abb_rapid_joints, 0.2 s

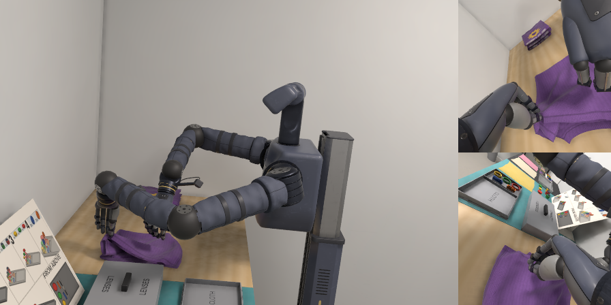R joints 96 15 -104 103 85 -41 13, 439 112 888, 0 0 -100, 21 98 0, 0, tips 14 43 124, 22 52 126, 4 50 125, -13 51 122, -28 53 109. L joints 72 34 -67 75 98 -71 -45, 604 119 886, 0 0 -100, -18 98 0, 0, tips 14 -38 125, 17 -51 126, 3 -48 126, -13 -47 122, -28 -49 109. Torso joints 624. Base. Camera 228 1734 1536, 1 -98 -21, -100 -3 9
T_ROB_R: MoveAbsJ [95.9,15.2,-103.6,102.5,85.3,-40.8,12.8], vmax, fine, tool0;
T_ROB_R: g_MoveTo 0.0;
T_ROB_R: Set_thumb [14.3,43.0,124.0];
T_ROB_R: Set_index [21.8,52.1,125.8];
T_ROB_R: Set_middle [3.8,49.9,125.0];
T_ROB_R: Set_ring [-12.6,50.7,121.9];
T_ROB_R: Set_little [-27.7,52.8,109.1];
T_ROB_L: MoveAbsJ [72.1,34.0,-67.0,75.1,97.9,-71.1,-45.1], vmax, fine, tool0;
T_ROB_L: g_MoveTo 0.0;
T_ROB_L: Set_thumb [13.7,-37.7,125.3];
T_ROB_L: Set_index [16.8,-51.3,125.6];
T_ROB_L: Set_middle [3.5,-48.4,125.9];
T_ROB_L: Set_ring [-12.7,-46.8,121.8];
T_ROB_L: Set_little [-27.6,-48.7,109.2];
Set_torso [623.6];
Set_base [0.0,0.0,0.0];

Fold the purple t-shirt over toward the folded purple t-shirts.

T_ROB_R: MoveAbsJ [95.8,15.2,-103.6,102.5,85.2,-40.8,12.9], vmax, fine, tool0;
T_ROB_R: Set_thumb [14.4,44.0,123.0];
T_ROB_R: Set_index [21.7,51.5,125.3];
T_ROB_R: Set_middle [3.8,51.2,124.9];
T_ROB_R: Set_ring [-12.6,52.7,121.8];
T_ROB_R: Set_little [-27.7,54.3,109.6];
T_ROB_L: MoveAbsJ [72.2,33.9,-67.0,75.0,97.9,-71.2,-45.2], vmax, fine, tool0;
T_ROB_L: Set_thumb [17.1,-62.5,115.6];
T_ROB_L: Set_index [19.6,-36.9,119.8];
T_ROB_L: Set_middle [4.5,-42.0,121.9];
T_ROB_L: Set_little [-27.0,-49.0,109.1];
Set_base [0.2,0.0,0.0];
